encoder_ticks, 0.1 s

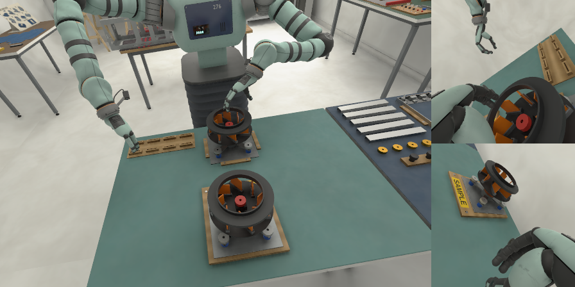R joints 111 66 -147 93 12 10 98, 531 -332 173, 0 0 -100, 86 50 0, 14, tips 12 26 104, 20 53 105, 6 53 105. L joints 42 47 -50 125 69 -68 34, 389 45 172, 7 -13 -99, -50 85 -15, 81, tips 13 26 94, 18 -99 98, 3 -97 101. Torso joints 316. Base. Camera 1099 -88 644, -74 3 -67, 13 99 -10
3307,2804,378,3103,2183,2162,3165,14,12,26,104,20,53,105,6,53,105,2531,2582,1483,3465,2837,1271,2438,81,13,26,94,18,-99,98,3,-97,101,316,0,0,2048

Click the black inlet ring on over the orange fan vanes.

3305,2803,378,3100,2183,2163,3165,15,12,26,104,20,53,105,6,53,105,2470,2628,1511,3501,2814,1337,2390,81,13,15,101,18,-88,105,3,-85,105,316,0,0,2048
